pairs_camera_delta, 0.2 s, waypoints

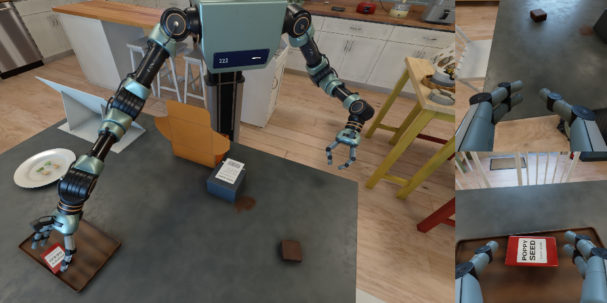R -517 302 625, -41 91 9, -85 -42 31, 104, tips 0 -61 146, 12 60 147, -12 60 147. L 442 50 864, -41 91 5, -83 -40 38, 25, tips 0 21 145, 12 -20 147, -12 -20 147. Base. Camera 1469, 3 -72 -69

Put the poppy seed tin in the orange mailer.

R: position x=-1 y=+14 z=+14 rotation rx=+0.6 ry=-0.2 rz=-0.4 grip=+1 thumb thumb_x=+0 thumb_y=+0 thumb_z=+0 index index_x=+0 index_y=+1 index_z=+0 middle middle_x=+0 middle_y=+0 middle_z=+0 | L: position x=+0 y=-1 z=+0 rotation rx=+0.0 ry=+0.0 rz=-0.5 grip=-1 thumb thumb_x=+0 thumb_y=+1 thumb_z=+0 index index_x=+0 index_y=+0 index_z=+0 middle middle_x=+0 middle_y=+0 middle_z=+0 | base forward=+0 left=+0 turn_left=+0.0
